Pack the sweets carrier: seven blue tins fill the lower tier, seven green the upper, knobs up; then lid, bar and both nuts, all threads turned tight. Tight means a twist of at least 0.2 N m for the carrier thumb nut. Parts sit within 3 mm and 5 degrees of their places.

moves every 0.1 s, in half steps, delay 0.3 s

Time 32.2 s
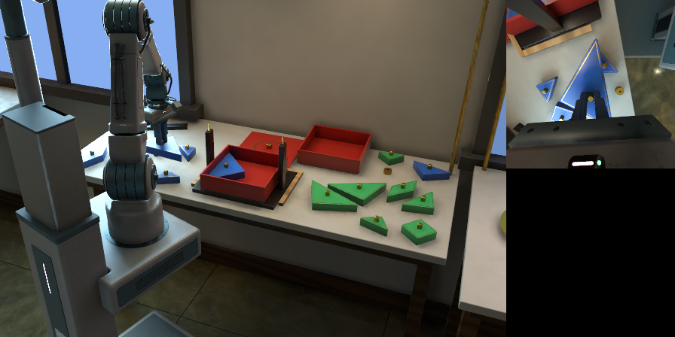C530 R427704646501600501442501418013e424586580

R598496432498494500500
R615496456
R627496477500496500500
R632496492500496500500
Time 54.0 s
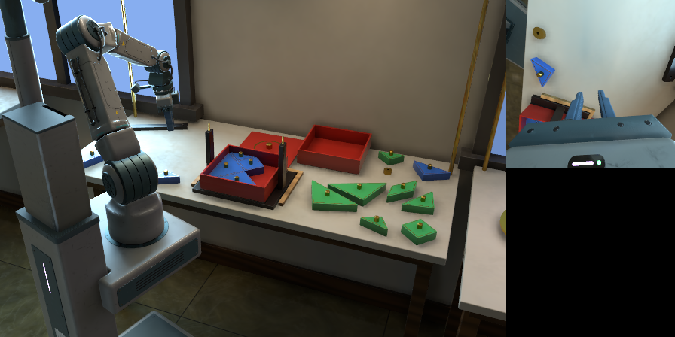C530 R429701670513599501493500600028e389603599

R370508492498520496500
R370510492498520496500e434542477
R372514494498520496500e436548481
R374520493498516496500
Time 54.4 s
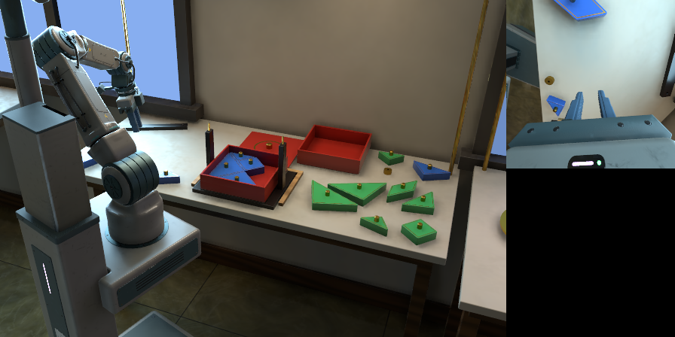C530 R401703670518598499510499600028e373609593

R390534494498514496500
R410546495500510498500
R444548496500506500500
R478538498
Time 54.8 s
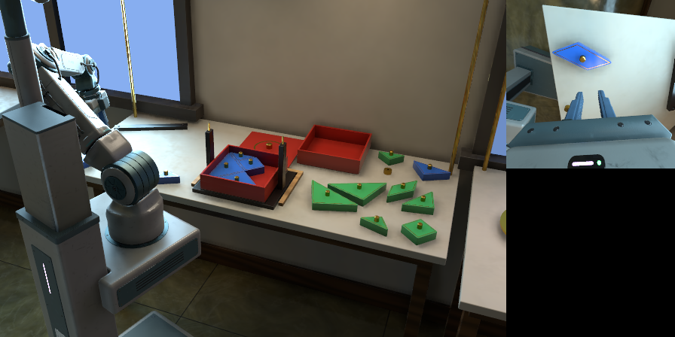C530 R373706669521598495523500597028e359618589

R496524500
hold
hold
hold
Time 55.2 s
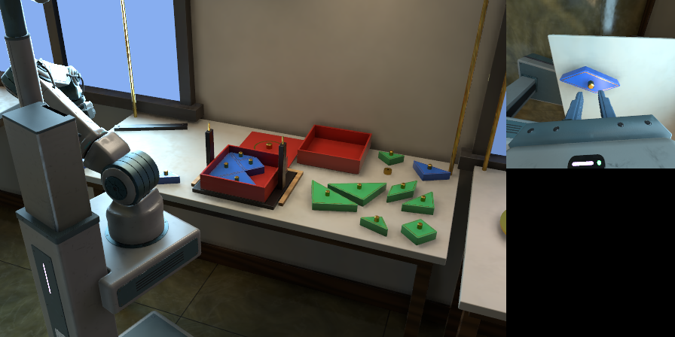C530 R363716669522597494527500596028e353626589

hold
R502512500
R502526502
R502534502
R502532500
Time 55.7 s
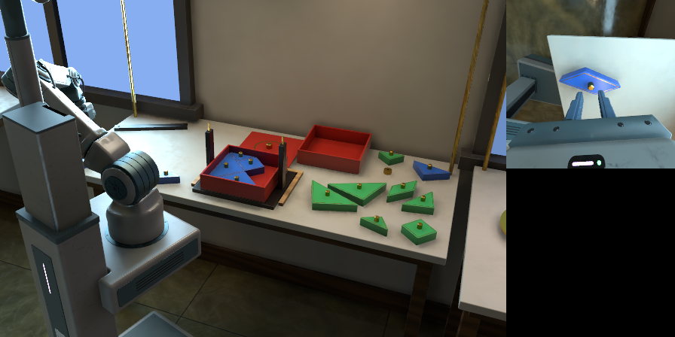C530 R363716669521598494527500596028e353627590

R500524498
R500516498
hold
hold
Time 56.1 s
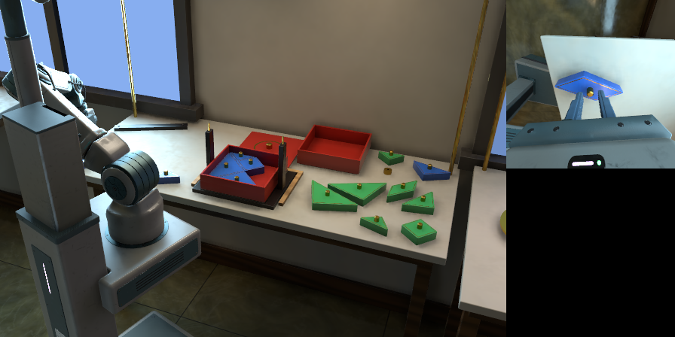C530 R364722669521598494527500596028e353630591

hold
R500500500502500500472
hold
hold
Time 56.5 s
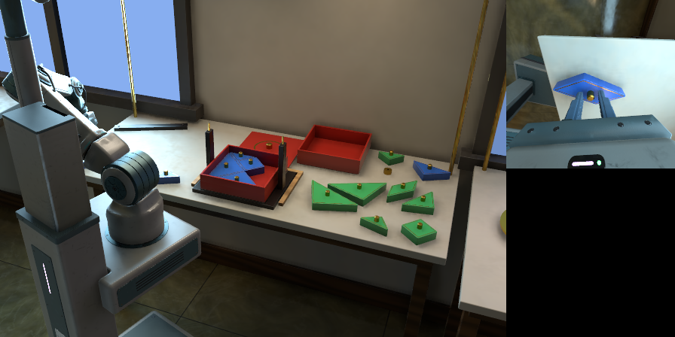C530 R364724669521598494527500596028e352631592

hold
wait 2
R504482500
R516464504e505486494
R549458511500498500500
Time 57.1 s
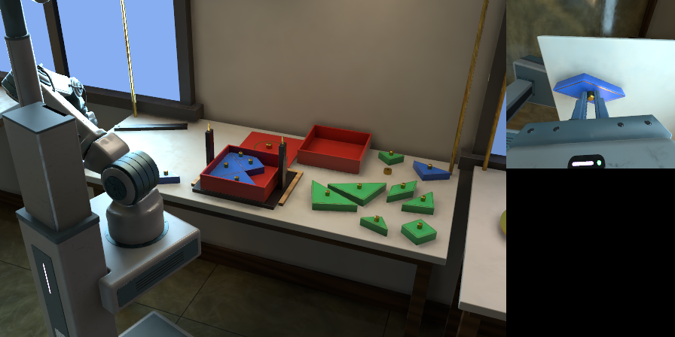C530 R364725669521598495527499596013e352630591

R583464517500496500500
R612468522498496500500
R626472525500494500500
R630478528500492500500
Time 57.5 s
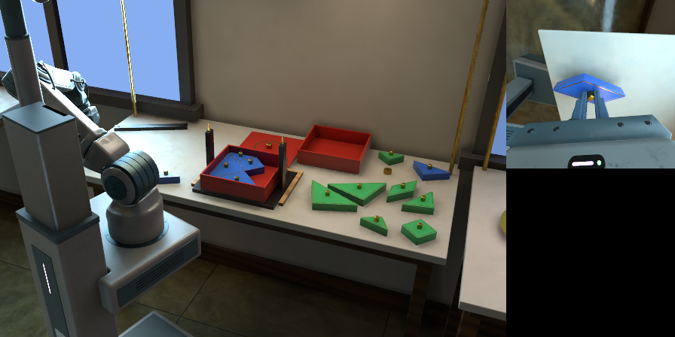C530 R368719670521598495526499596013e354627591

R630482526500492500500
R630482526500492500500e552486540
R630482526500492498500
R630480526500490498500
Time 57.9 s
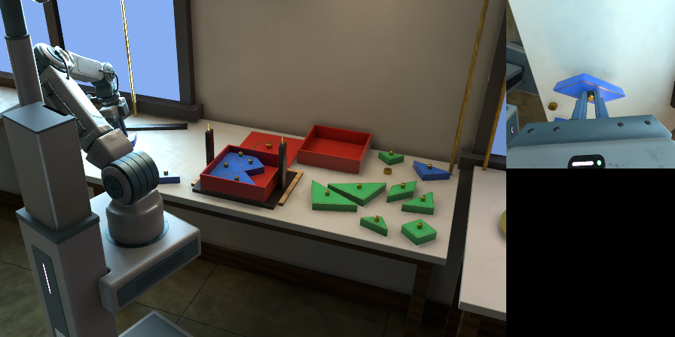C530 R394713675521598496522499598013e364620598

R632480524500490500500
R633480516500490500500
R632482508500490500500
R631480500502490500500
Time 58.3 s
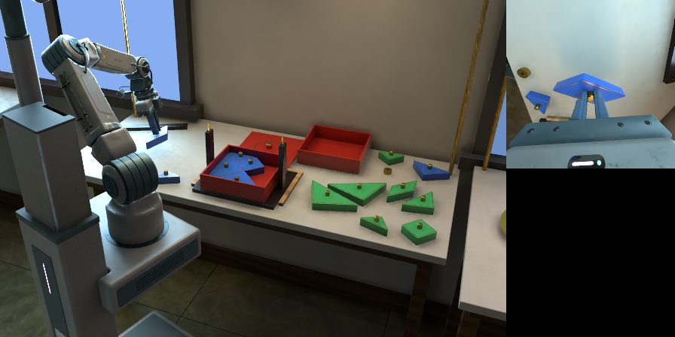C530 R423709680522597497515500599013e377618607

R632478492502490500500e568488519
R627478475500490500500
R623480461500490498500
R617480442500490498500
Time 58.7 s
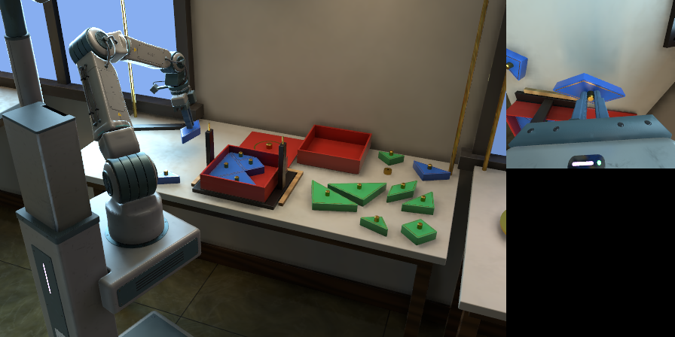C530 R451705682522598498508500600013e394615614

R606480425500490500500
R592480409500490500500
R579482396500490500500e541454456
R566484386500492500500e534454449
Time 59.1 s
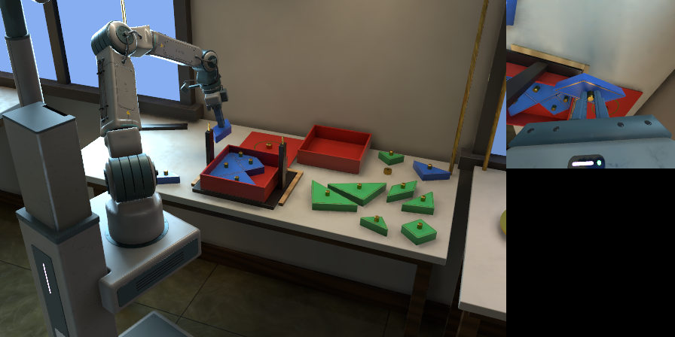C530 R478701673522597500500500600013e408610614

R559486382500492500500e534454443
R557490379498492500500
R557498383498494500500
R549514395500496500500
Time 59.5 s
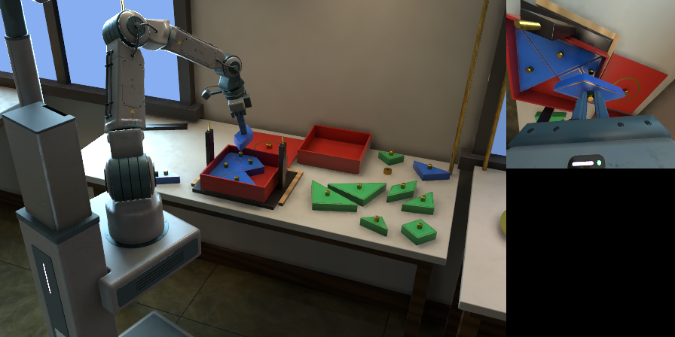C530 R496697651522598502493500600013e418600605

R541530412500496498500
R526538448
R508536481
R500522496
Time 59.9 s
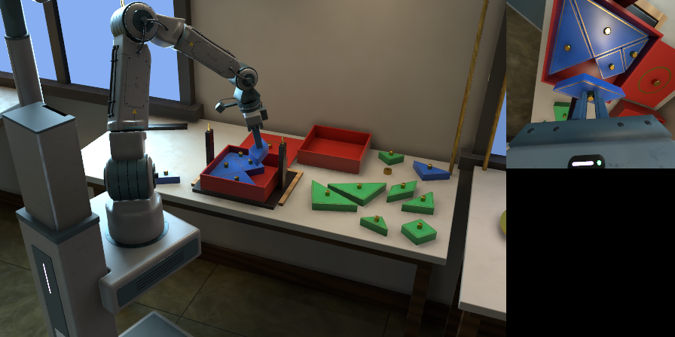C530 R507698626521598503488500599013e427592593

hold
hold
hold
hold
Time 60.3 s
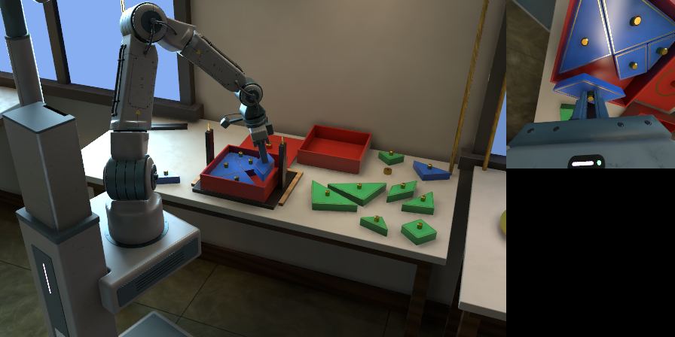C530 R510705618522597503487500599013e432592594

R500504500500500502500
R500512500
R502524500
R500532500
R500532498
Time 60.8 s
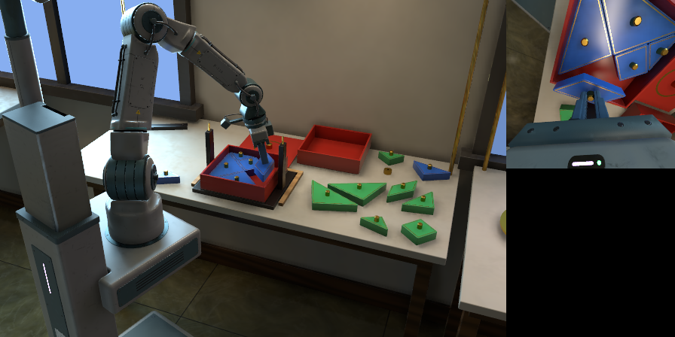C530 R510705618522598503487500599013e432593594

R500528498
R500526498
R498526496
R498524496
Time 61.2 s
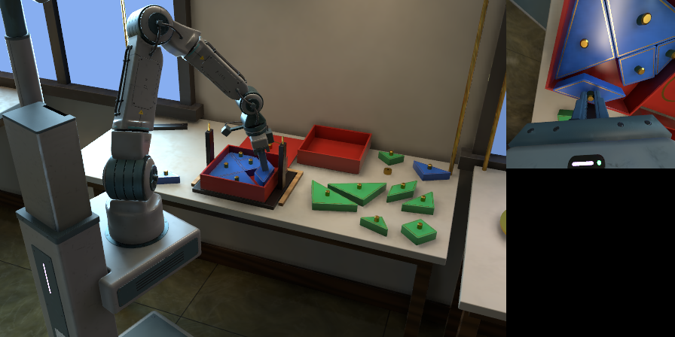C530 R510712618522598503487500599013e435595597

R500520496
R500514498
R500510500
hold
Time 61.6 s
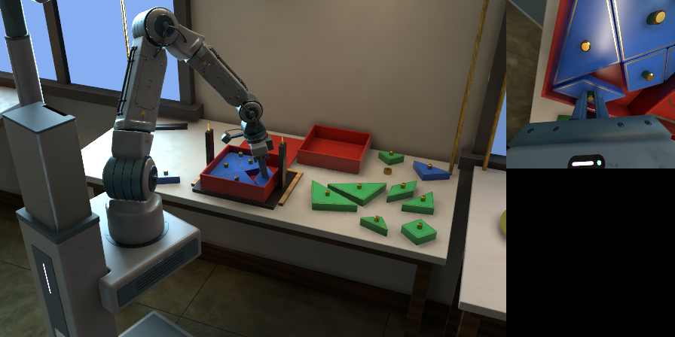C530 R510717618521598503487500599013e438597599

hold
R500500500500500500515
hold
hold
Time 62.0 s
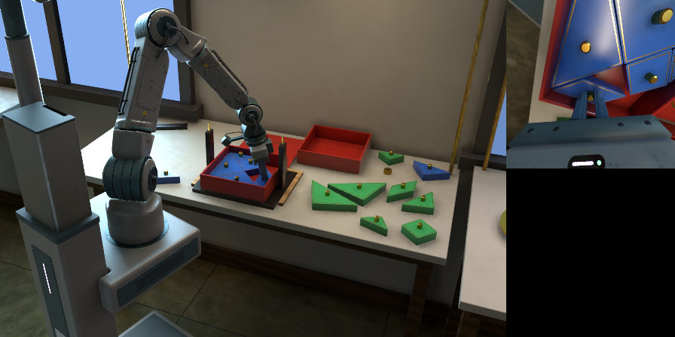C530 R510719618522598503487500599013e439597600

hold
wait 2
R498474500
R488450499
R450440493500500502500
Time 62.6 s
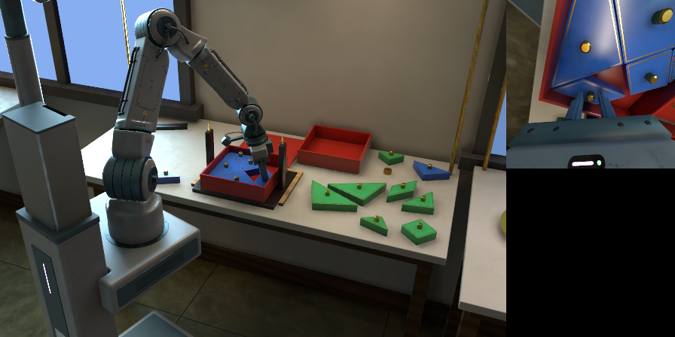C530 R510719618522598503487500599028e439597600

R413446487499502506500e425462444
R382468479499502508500
R366490478497502510500
R359504479497502512500
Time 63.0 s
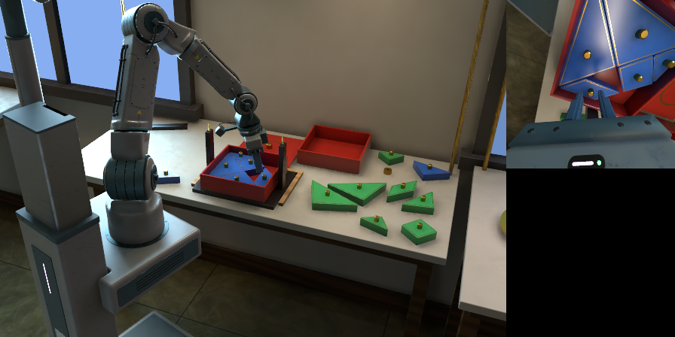C530 R503709617520598503487500599028e432593594

R357510487497502514500
R357514501499502514500
R359514519499502512500e459496473
R368512548497502512500e447510506
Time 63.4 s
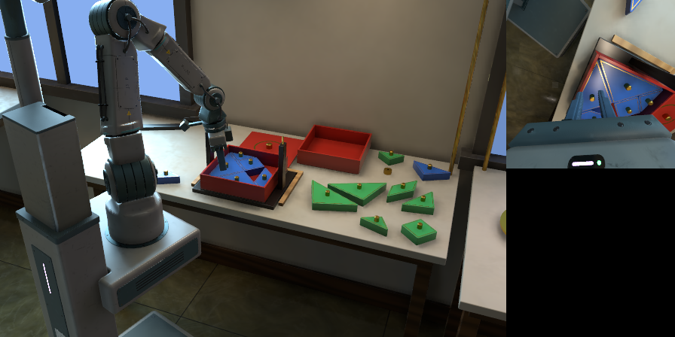C530 R474707613513599502488500599028e418585579

R382512572497502512500e444520532
R401516582499502510500e447528549
R420520576501502508500
R450528553
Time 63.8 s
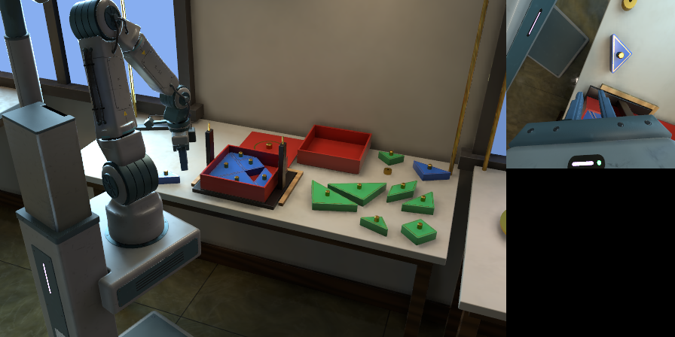C530 R445710620505600500490500599028e409584573

R477530526
R493520509
hold
hold
